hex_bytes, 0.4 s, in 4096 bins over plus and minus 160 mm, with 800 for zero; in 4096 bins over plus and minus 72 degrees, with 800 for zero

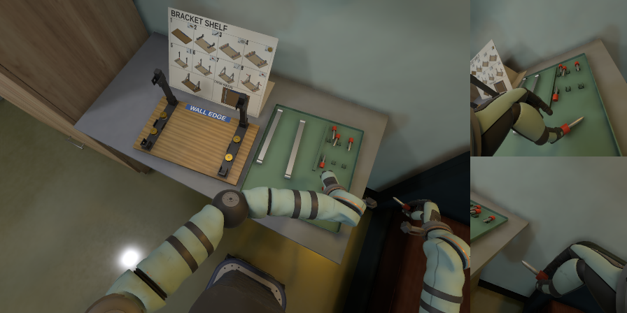R 500 771 130, -11 95 30, 66 -16 73, 5, tips 13 26 105, 13 50 106, 5 37 55. L 266 774 208, 19 98 5, 22 1 -98, 16, tips 13 -19 105, 13 -59 105, 6 -37 62. Base. Camera 833, -5 92 38, 100 5 0

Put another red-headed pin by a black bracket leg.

81681B81F8067FB801FFF8008008008008008008008008008047D681A7FC7FE7FFCAE8008008008008008008008008007D37F27FE
